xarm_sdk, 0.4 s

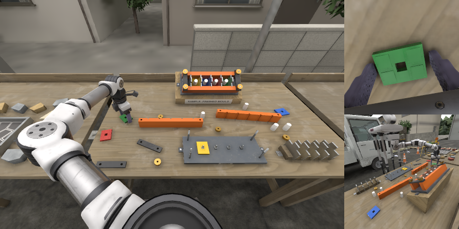R 791 267 12, -1 0 -100, -73 -69 0, 76. Base. Head 0 45. Camera 251 0 573, 71 0 -71, 0 -100 0
arm.set_servo_cartesian([791.1, 266.7, 12.3, 179.8, 0.5, -46.6])
arm.set_gripper_position(587)
base.move(0.0, 0.0, 0.0)
head.move(0.0, 45.0)

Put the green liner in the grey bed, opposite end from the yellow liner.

arm.set_servo_cartesian([790.6, 265.7, 18.9, 179.8, 0.5, -46.8])
arm.set_gripper_position(449)
base.move(-0.2, 0.1, 0.0)
